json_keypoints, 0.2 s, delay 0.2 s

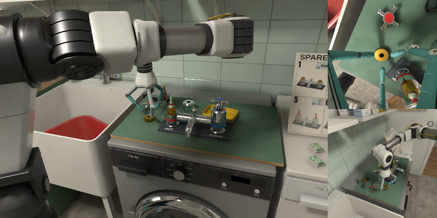R 392 -398 883, 0 0 -100, -52 -85 0, 49, tips 0 -31 170, 27 15 170, -26 16 169. Base. Camera -461 -253 1383, 85 -21 -48, -27 -96 -6
{"arm": {"points": [391.1, -398.5, 1002.8, 409.5, -368.7, 882.9, 373.6, -427.7, 882.7], "thumb": [0.0, -30.9, 169.9], "index": [27.1, 15.5, 169.5], "middle": [-26.5, 15.8, 169.3]}, "base": [0.0, 0.0, 0.000]}

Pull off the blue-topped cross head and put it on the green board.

{"arm": {"points": [355.3, -443.6, 1086.9, 379.6, -418.8, 967.0, 331.2, -467.7, 966.8], "thumb": [0.0, -31.0, 170.0], "index": [27.2, 15.7, 169.7], "middle": [-26.4, 15.8, 169.3]}, "base": [0.1, 0.0, 0.000]}
